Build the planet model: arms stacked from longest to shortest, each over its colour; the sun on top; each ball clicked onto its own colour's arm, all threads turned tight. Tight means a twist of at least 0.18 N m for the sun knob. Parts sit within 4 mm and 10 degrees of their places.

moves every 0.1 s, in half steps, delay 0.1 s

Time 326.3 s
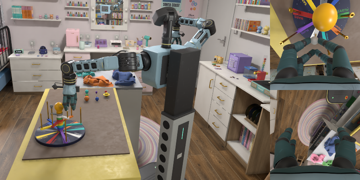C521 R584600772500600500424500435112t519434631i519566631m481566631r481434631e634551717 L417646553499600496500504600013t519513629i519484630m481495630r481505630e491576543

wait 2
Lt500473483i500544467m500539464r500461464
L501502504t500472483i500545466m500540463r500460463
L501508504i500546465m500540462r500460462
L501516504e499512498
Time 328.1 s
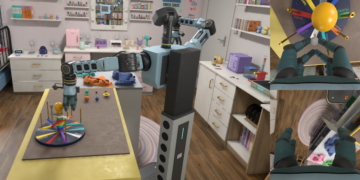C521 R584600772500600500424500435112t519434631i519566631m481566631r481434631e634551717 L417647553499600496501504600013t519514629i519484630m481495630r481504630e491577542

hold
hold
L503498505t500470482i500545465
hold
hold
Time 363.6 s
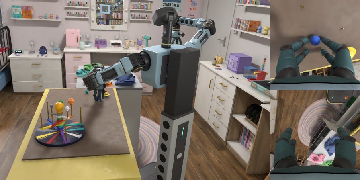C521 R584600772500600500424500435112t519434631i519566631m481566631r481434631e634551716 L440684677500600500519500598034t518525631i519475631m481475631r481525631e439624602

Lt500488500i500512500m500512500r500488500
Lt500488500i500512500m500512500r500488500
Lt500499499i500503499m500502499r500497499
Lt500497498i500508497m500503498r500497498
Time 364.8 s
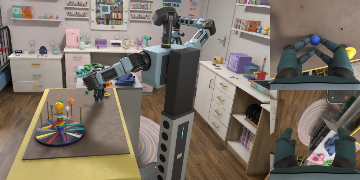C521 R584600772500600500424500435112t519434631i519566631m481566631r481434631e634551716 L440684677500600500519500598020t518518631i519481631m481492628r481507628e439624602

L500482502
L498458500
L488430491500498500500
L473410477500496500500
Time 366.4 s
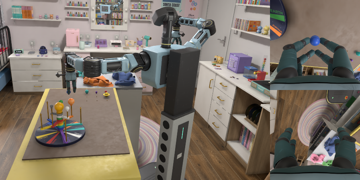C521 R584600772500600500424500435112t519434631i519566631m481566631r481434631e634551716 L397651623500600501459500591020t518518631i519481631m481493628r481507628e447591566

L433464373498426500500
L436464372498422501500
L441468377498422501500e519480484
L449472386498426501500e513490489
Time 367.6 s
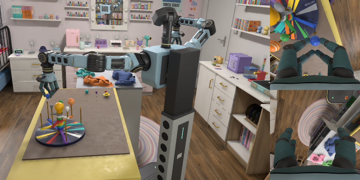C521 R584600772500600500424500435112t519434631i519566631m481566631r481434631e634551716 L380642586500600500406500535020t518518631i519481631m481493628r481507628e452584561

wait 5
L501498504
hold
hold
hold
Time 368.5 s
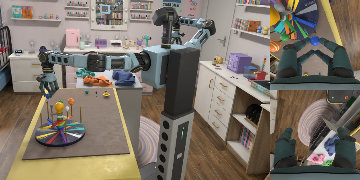C521 R584600772500600500424500435112t519434631i519566631m481566631r481434631e634551716 L380642586500600500406500535020t518518631i519481631m481493628r481507628e452584561

L499506498
L498514491
L496518491
L498516493
L499516498
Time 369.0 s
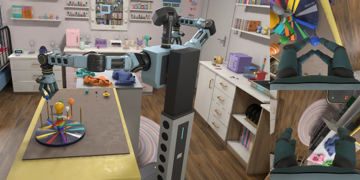C521 R584600772500600500424500435112t519434631i519566631m481566631r481434631e634551716 L379644584500600500406500535020t518518631i519481631m481493628r481507628e452584561

L500514502
hold
L501504504
hold
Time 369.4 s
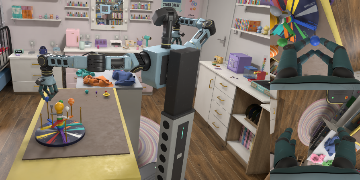C521 R584600772500600500424500435112t519434631i519566631m481566631r481434631e634551716 L379646584500600500406500535020t518518631i519481631m481493628r481507628e452585561

hold
L501502504t500489496i500518493m500505498r500495498
L501506502t500479490i500533482m500519488r500481488
L501514502t500469482i500545467m500532475r500468475
L501520502t500468481i500547464m500532473r500468473
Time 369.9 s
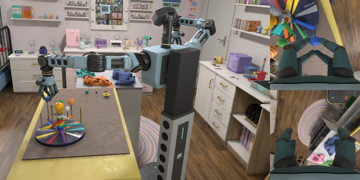C521 R584600772500600500424500435112t519434631i519566631m481566631r481434631e634551716 L379647584500600500406500535018t518517630i519482631m481495626r481505626e452585561

L501524504t500468480i500547463m500532473r500468473
L501528504t500468481
L500530502i500547464
L500532502501500496500i500546465
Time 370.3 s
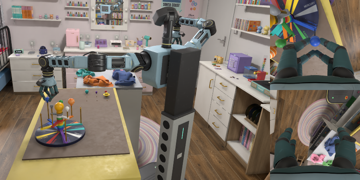C521 R585600772500600500424500435112t519434631i519566631m481566631r481434631e634551716 L380648584499600499406499535017t518517629i519483630m481495626r481505626e452585561

hold
L500526502
L498518501
L498508501
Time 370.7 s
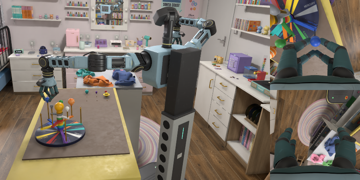C521 R584600772500600500424500435112t519434631i519566631m481566631r481434631e634551717 L380648584499600499406499535017t518517630i519484630m481495626r481505626e451585562

L500500502
L500494502
L501494502
hold
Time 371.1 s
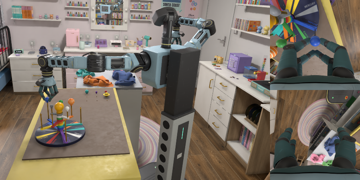C521 R583600772500600500424500435112t519434631i519566631m481566631r481434631e634551717 L379647584501600500406501535018t518517630i519483630m481495626r481505626e452585561

L501496504
L501496504
hold
L501500502
hold
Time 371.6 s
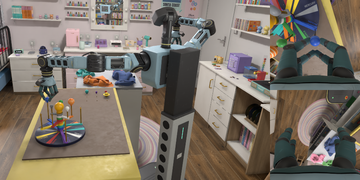C521 R584600772500600500424500435112t519434631i519566631m481566631r481434631e634551716 L379647584501600500406501535018t518517630i519483630m481495626r481505626e452585561

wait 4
Lm500531473r500469473
Lm500530473r500470473
Lt500468482i500545466m500529475r500471475
Lt500484493i500525488m500514490r500486490
Lt500501500i500499500m500496500r500504500
Lt500502500i500498500m500494500r500506500
Lt500504500i500496500m500492501r500508501
Lt500505500i500495500m500487503r500513503
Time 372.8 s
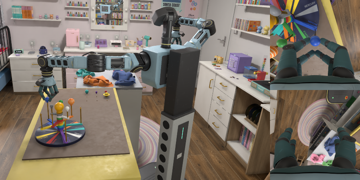C521 R584600772500600500424500435112t519434631i519566631m481566631r481434631e634551716 L379647584501600500406500535023t518520630i519481631m481491626r481509626e452585561

Lt500506501i500495500m500487504r500513504
Lt500502501i500497500m500489503r500511503
Lm500493502r500507502
hold
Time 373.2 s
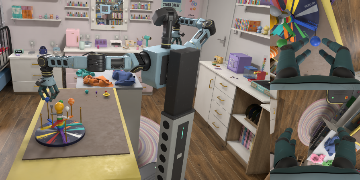C521 R584600772500600500424500435112t519434631i519566631m481566631r481434631e634551716 L379647583500600500406500535033t518525631i519476631m481478630r481522630e452585561

Lm500498501r500502501
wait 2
L501486504
L501464504m500501500r500499500
L501436511
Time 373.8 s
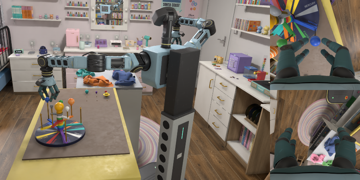C521 R584600772500600500424500435112t519434631i519566631m481566631r481434631e634551716 L379646584500600500406500535032t518524631i519476631m481475631r481525631e452584561

L506414518500502500500
L515422539500508500500t501498500i500503500m500503500r500497500
L527450565500514500500t501494499i500509498m500508498r500492498
L537488596500522500500t500498500i500503500m500503500r500497500
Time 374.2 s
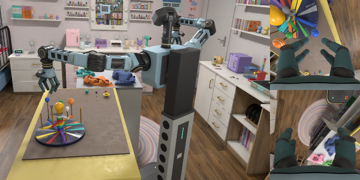C521 R584600772500600500424500435112t519434631i519566631m481566631r481434631e634551716 L381633587500600500407500537029t518523631i519477631m481477631r481523631e452583561

L546520619500526500500t500501501i500498501m500499501r500501501
L550538633500530498500i500496501
L555546640500530498500
L557548641500530498500i500499500m500499500r500501500
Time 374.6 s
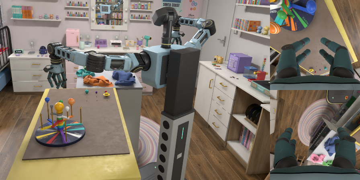C521 R584600772500600500424500435112t519434631i519566631m481566631r481434631e634551716 L389636607500600500414500552028t519522632i519478631m481478631r481522631e449587564

L556548643500532498500t500499500
L555550640502532499500i500501500
L554548642502532499500m500501500r500499500
L555548640502530500500
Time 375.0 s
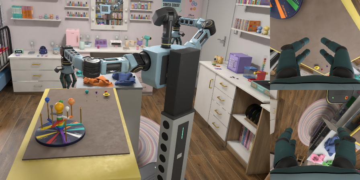C521 R584600772500600500424500435112t519434631i519566631m481566631r481434631e634551716 L399644631500600499426501567028t519522632i519478631m481478631r481522631e442599573

L555548640500530500500i500501500e469566581
L557548641500530500500
L555546640502532500500t500499499m500501500r500499500
L557546641502532500500i500501500
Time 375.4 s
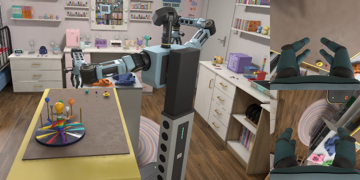C521 R584600772500600500424500435112t519434631i519566631m481566631r481434631e634551716 L409652656501600499439501580027t519522632i519479631m481479631r481521631e437611590

L555548640502530500500t500499500m500501500r500499500
L555548640502530500500t500497499i500503499m500504499r500496499
L555548638502530500500t500494498i500508497m500509497r500491497
L555548638502532500500t500500501i500500501m500500501r500500501
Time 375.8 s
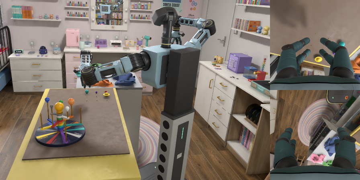C521 R584600772500600500424500435112t519434631i519566631m481566631r481434631e634551716 L419660680501600499456501590022t519519630i519481630m481481631r481519631e437619611

L555548638502530500500t500502501i500498501m500497501r500503501
L552550635502530500500
L550552626502528500500m500498500r500502500
L540548603502522500500
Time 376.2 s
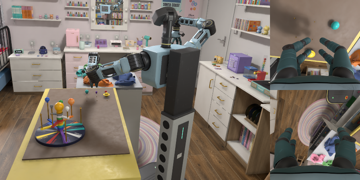C521 R584600772500600500424500435112t519434631i519566631m481566631r481434631e634551716 L429669704501600499473501596023t519520631i519481631m481480631r481520631e443621633

L528540575501516502500
L515528545501510502500
L506518524
hold
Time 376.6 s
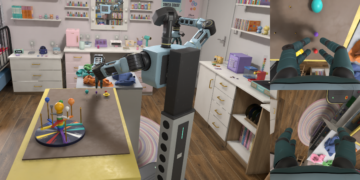C521 R584600772500600500424500435112t519434631i519566631m481566631r481434631e634551716 L434675716500600499483501599024t519520631i519480631m481480631r481520631e448621643

L499506506
hold
hold
hold
hold
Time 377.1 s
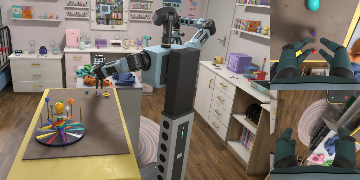C521 R584600772500600500424500435112t519434631i519566631m481566631r481434631e634551716 L434675716500600500483500599024t519520631i519480631m481480631r481520631e448621643

hold
L500504502
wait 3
L498516501
L496528499500502498500
L497542497
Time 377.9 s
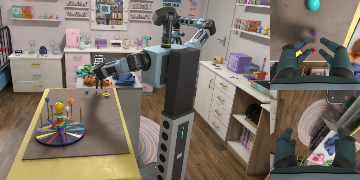C521 R584600772500600500424500435112t519434631i519566631m481566631r481434631e634551716 L434677716500600500483500599024t519520631i519480631m481480631r481520631e448622643

L497546497
L497542497
L498534500
L500520502
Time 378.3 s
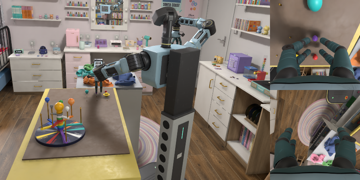C521 R584600772500600500424500435112t519434631i519566631m481566631r481434631e634551716 L433684715501600500484500599024t519520631i519480631m481480631r481520631e449624642

L499512504
hold
hold
hold
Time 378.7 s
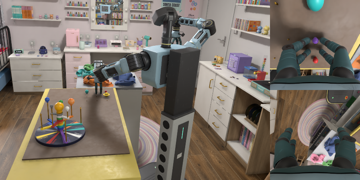C521 R584600772500600500424500435112t519434631i519566631m481566631r481434631e634551716 L433686715501600500484500599024t519520631i519480631m481480631r481520631e449624642

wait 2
Lt500495500i500504500m500504500r500495500
hold
Lt500495500i500505500m500504500
Lt500495500i500505500m500504500r500495500
Lt500495500i500504500m500504500r500495500
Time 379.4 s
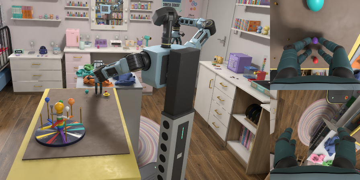C521 R584600772500600500424500435112t519434631i519566631m481566631r481434631e634551716 L433686715501600500484500599014t519515631i519484631m481484631r481515631e449624642

Lt500500499i500499500m500504500r500495500
Lt500501500m500504500r500495500
Lm500504500r500495500
Li500501500m500504500r500495500
